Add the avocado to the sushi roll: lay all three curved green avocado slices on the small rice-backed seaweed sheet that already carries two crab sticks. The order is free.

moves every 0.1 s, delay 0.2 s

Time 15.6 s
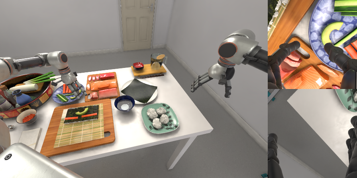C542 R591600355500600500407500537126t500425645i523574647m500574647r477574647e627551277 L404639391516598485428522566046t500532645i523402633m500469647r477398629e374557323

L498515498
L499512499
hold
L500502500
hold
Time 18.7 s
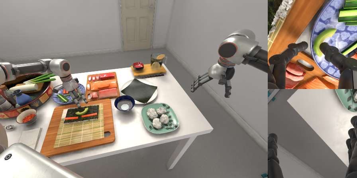C542 R591600355500600500407500537126t500425645i523574647m500574647r477574647e627551277 L406646386507600494429509570021t500522645i523400632m500484646r477398630e371558318

Lt500496500i500498498
Li500496497
Lt500498500i500497497m500505500
L501500499
L501499499t500500499m500505500
L501499499t500495499i500501501m500503499r500501501
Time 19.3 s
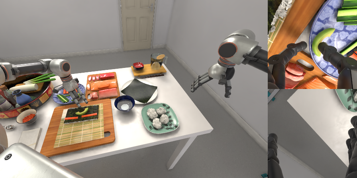C542 R591600355500600500407500537126t500425645i523574647m500574647r477574647e627551277 L406646386507600494430509570019t500520645i523398630m500483647r477397629e371558318

L501499498i500503503m500502499r500503503
L501498498t500495500i500499500m500501500r500500499
Lt500495500i500499499r500499499
L502499499t500498499i500500499m500502499r500500499
Lt500498499i500499499m500501500r500498498
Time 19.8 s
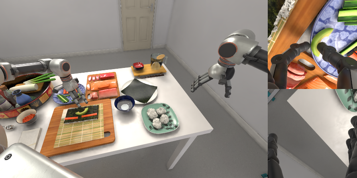C542 R591600355500600500407500537126t500425645i523574647m500574647r477574647e627551277 L406645385507600494429509570011t500517645i523399630m500488646r477399630e370557318

Lt500497499i500499499m500503499r500498499
Li500499499r500499499
hold
Li500501500r500502502
Lr500504503
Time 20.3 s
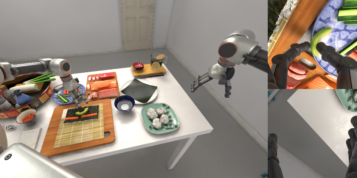C542 R591600355500600500407500537126t500425645i523574647m500574647r477574647e627551277 L407645385507600494429509570009t500516645i523401632m500489646r477400632e370557318

hold
L500495500r500501501
L501486499i500496497r500502501
L505478496500498501500
L515475489500494502500r500501500
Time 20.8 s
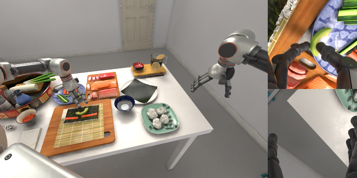C542 R591600355500600500407500537126t500425645i523574647m500574647r477574647e627551277 L407644385507600494430509570009t500516645i523406636m500489646r477404634e370557317

Re499500500 L523478483501489502500r500501500e495492493
L528487479501485502500e496493495
L531494478501484503500r500500501
L532496478502483503500
L531497478502483503500
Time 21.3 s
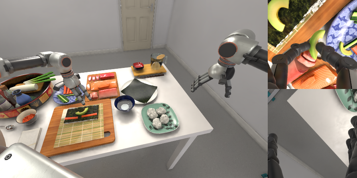C542 R591600355500600500407500537126t500425645i523574647m500574647r477574647e627551277 L416633378504600496419506558008t500515645i523402633m500489646r477406635e367554314

L530497477501483503500r500499499
L527500480500486502500r500498498
L520507486500492501500
L512509492500496500500
L505505496
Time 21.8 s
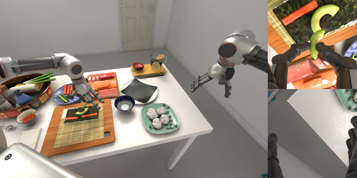C542 R591600355500600500407500537126t500425645i523574647m500574647r477574647e627551277 L432632366498600500405498531008t500515645i523402633m500489646r477405636e369553317

hold
hold
hold
L503499496500503500500
L506499492500506500500
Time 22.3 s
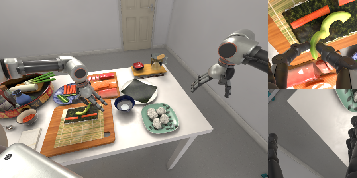C542 R591600355500600500407500537126t500425645i523574647m500574647r477574647e627551277 L436634363498600500404498528008t500515645i523402633m500489646r477406637e371553318

L506502492500505500500
L505506493500503500500
L505509497
L505510501
L504509505
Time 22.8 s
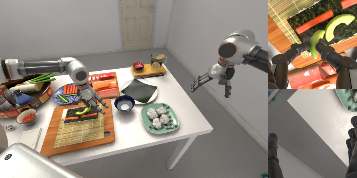C542 R591600355500600500407500537126t500425645i523574647m500574647r477574647e627551277 L438635360498600501406498534008t500515645i523402633m500489646r477406637e371553319

L504509507e507498507
L504510506e508497508
L504510504e505501506
L504509501e505503505
L504508498
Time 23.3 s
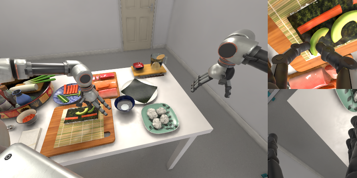C542 R591600355500600500407500537126t500425645i523574647m500574647r477574647e627551277 L441640362498600500406498535008t500515645i523402633m500489646r477406637e375553323

L503505498
L501502499
hold
hold
hold
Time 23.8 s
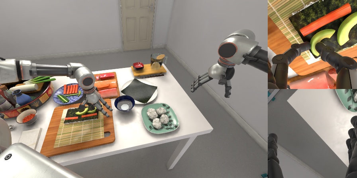C542 R591600355500600500407500537126t500425645i523574647m500574647r477574647e627551277 L442644362498600501406498535007t500514645i523402633m500490646r477406637e376554324

hold
Lt500501500i500499499m500498500r500493494
Lt500507500i500497497m500492500r500493495
Lt500510500i500496496m500488500r500494496
Lt500510501i500496496m500489501
Lt500507500r500496496
hold
Lr500496496
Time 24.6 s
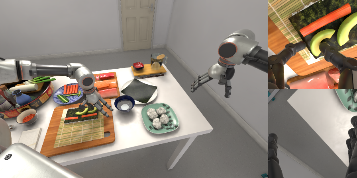C542 R591600355500600500407500537126t500425645i523574647m500574647r477574647e627551277 L442644362498600501406498535026t500523645i523402633m500479646r477401632e376554324

Lm500499500
Li500496496r500496496
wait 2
L500498500
L500489501i500496496
L497479503500499500500r500496496
L487477514500496499500
L477479526500493499500
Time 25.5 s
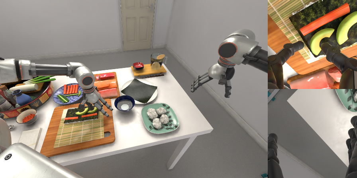C542 R591600355500600500407500537126t500425645i523574647m500574647r477574647e627551277 L442642362498600501406498535031t500525645i523403634m500477647r477402633e376554324

L469489534499490499500
L466499539500488499500i500496497r500496496
L464504540500487499500
L464505540500487498500e504500504
L465504539501487498500i500496496e507500507
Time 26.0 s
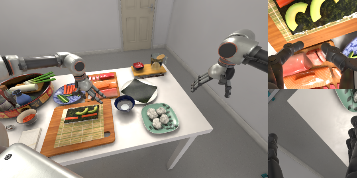C542 R591600355500600500407500537126t500425645i523574647m500574647r477574647e627551277 L429634377501600500402501520031t500525645i523403634m500477647r477402633e372553320

L465503538501487499500r500496496e508503509
L468503536501488499500i500496497e511505511
L472504532501489499500e512503511
L477503526501491500500
L483502519501493500500r500496496
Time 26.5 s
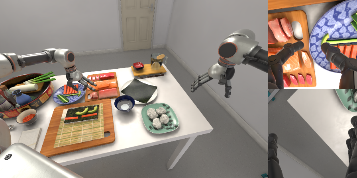C542 R591600355500600500407500537126t500425645i523574647m500574647r477574647e627551277 L410636398505600500400505495031t500525645i523401632m500477647r477402633e376554325

L491501511
hold
L500500500
L500500500500500500500r500496496
L500500500
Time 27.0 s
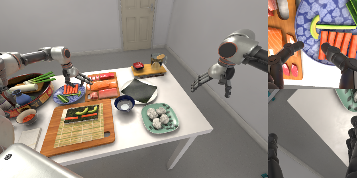C542 R591600355500600500407500537126t500425645i523574647m500574647r477574647e627551277 L402636407505600501401506485031t500525645i523397629m500477647r477403634e381556328

L501501500t500503500m500497500
L505503499501499495500t500508500m500491500
L510505497502498490500t500509500m500491500
L511506497502498488500r500496497
L511507497502498488500
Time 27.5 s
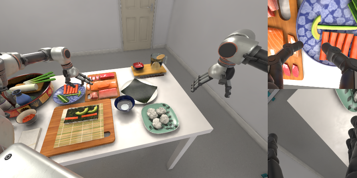C542 R591600355500600500407500537126t500425645i523574647m500574647r477574647e627551277 L403637407509600501402509484035t500527645i523397629m500474647r477403634e380556328

L510509498502499491500m500498500
L507511499501499494500r500496496
L504512499
L502512499r500496497
L501507500
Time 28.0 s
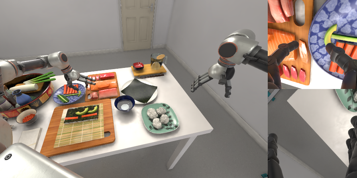C542 R591600355500600500407500537126t500425645i523574647m500574647r477574647e627551277 L409641406526596505405527482049t500534645i523397629m500467647r477400632e377560325

hold
hold
L501501499
L503502498
L504501497
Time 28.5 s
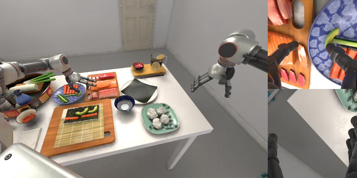C542 R591600355500600500407500537126t500425645i523574647m500574647r477574647e627551277 L409645405527596505406527482049t500534645i523397629m500467647r477397629e378562325

L505500496
L507499495
L507499495
L507499495
L506498495
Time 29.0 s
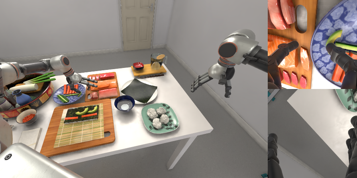C542 R591600355500600500407500537126t500425645i523574647m500574647r477574647e627551277 L412645404527596505406527482050t500535645i523397629m500467647r477397629e377561324

L504499497
L501500499
L498499499t500500501
L495499498
L491500497
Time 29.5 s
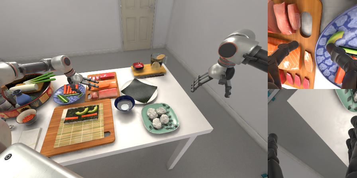C542 R591600355500600500407500537126t500425645i523574647m500574647r477574647e627551277 L414644402527596505405527482050t500535645i523397629m500467647r477397629e376561324

L488500497
L490501498
L494501499
hold
hold
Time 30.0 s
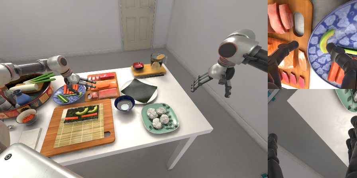C542 R591600355500600500407500537126t500425645i523574647m500574647r477574647e627551277 L410644400527596505406527482050t500535646i523397629m500467647r477397629e374561321

hold
L501504500500497500500t500493500m500506500
L502507500500495500500t500488500m500512500
L502506500t500487499m500513499
L501505500500499500500t500496499i500501501m500502499r500501501
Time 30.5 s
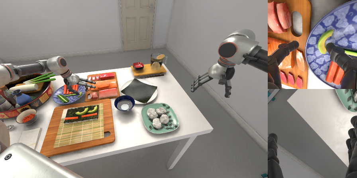C542 R591600355500600500407500537126t500425645i523574647m500574647r477574647e627551277 L409645400527596506406527479046t500533646i523397629m500469647r477397629e373561321

L501503501t500496499i500503503m500504499r500503503
L503500501t500497500i500501500m500502500r500501500
Lt500495500
L503500500m500504500
L503500501t500498499i500499499r500498499
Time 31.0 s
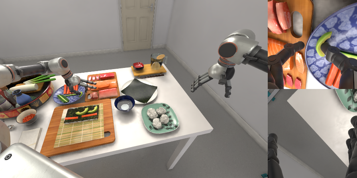C542 R591600355500600500407500537126t500425645i523574647m500574647r477574647e627551277 L410646401527596506407527477028t500524645i523399630m500479646r477399630e374561322

L503500501t500498499i500499499m500503499r500498499
L503500501t500499500i500496496m500501500r500496496
L503500501t500498500i500497497m500502500r500499499
L503500502i500498498r500501501
L503500502i500499499
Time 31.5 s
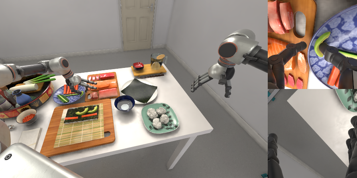C542 R591600355500600500407500537126t500425645i523574647m500574647r477574647e627551277 L412646401527596506407527477022t500521644i523402633m500482646r477400631e374561322

L503500502499500503500t500500501i500495495r500497497
L503500502499500506500t500499500i500495496m500502500r500498498
L504501502499500507500i500494494m500499501r500497497
L504500502498500506500i500496496r500496496
L504500502498500506500t500498500i500496496r500496496
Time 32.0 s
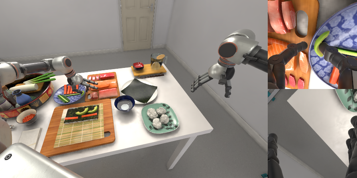C542 R591600355500600500407500537126t500425645i523574647m500574647r477574647e627551277 L413646402521598505405522477019t500521645i523402633m500484646r477401632e376561324

L503501502498500507500r500497498
L503500501498500507500i500496496m500499500
L503500501499500507500r500496496
Lr500498498
Lt500498500
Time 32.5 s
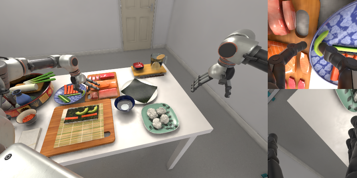C542 R591600355500600500407500537126t500425645i523574647m500574647r477574647e627551277 L414646402508600502403509476020t500520645i523402633m500482647r477399631e381559328

Li500494494
hold
Lt500496500i500495496m500503500
L501500500t500494500m500506500
L502499501
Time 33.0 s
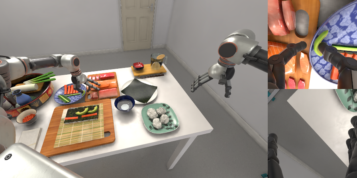C542 R591600355500600500407500537126t500425645i523574647m500574647r477574647e627551277 L414646402506600502403506476020t500520645i523401632m500482647r477398629e382559329

L502498501t500499500m500506500
L502498501m500506500
L502498500m500506500
L502498500m500506500
L501498500m500506499
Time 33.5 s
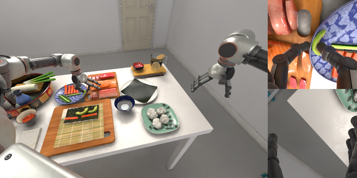C542 R591600355500600500407500537126t500425645i523574647m500574647r477574647e627551277 L415645403506600502403506476010t500518646i523397629m500490647r477398629e382558329

L501498500t500500499m500506499
L501498500m500506500
Lt500496499i500501501m500503499r500501501
L500500500i500502502r500504503
Lt500495499i500503503m500502498r500505504
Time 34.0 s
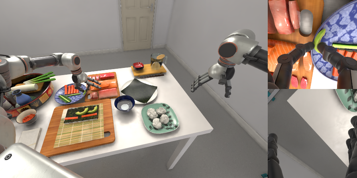C542 R591600355500600500407500537126t500425645i523574647m500574647r477574647e627551277 L416644403506600502403506476004t500518645i523397629m500497647r477398629e382558329

Lr500505504
Li500502502r500503503
L500498500r500503502
L500490500i500501501e499492500
L500481498i500501501r500501501
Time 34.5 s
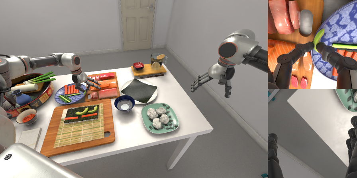C542 R591600355500600500407500537126t500425645i523574647m500574647r477574647e627551277 L416644403506600502403506476002t500516645i523400632m500496647r477403634e382558329

L499477491500504500500r500500501
L497479484500510501500
L496486481500514501500r500499499
L496493480500516501500
L497497481500517501500r500496497
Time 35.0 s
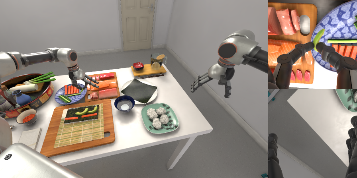C542 R591600355500600500407500537126t500425645i523574647m500574647r477574647e627552277 L415634398505600502401506486002t500516645i523401633m500496647r477405636e378554326

L498498481500518501500
L497499480500518501500
L496499480500518501500
L497499480500518501500
L497499480500517501500
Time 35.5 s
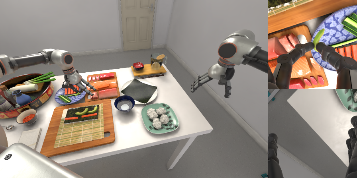C542 R591600355500600500407500537126t500425645i523574647m500574647r477574647e627551277 L413633387504600501402503520002t500516645i523401633m500496647r477402633e370554318

L497499480500517501500
L497498480500518501500
L497498481500518502500
L497499481500517502500
L496499480500517501500
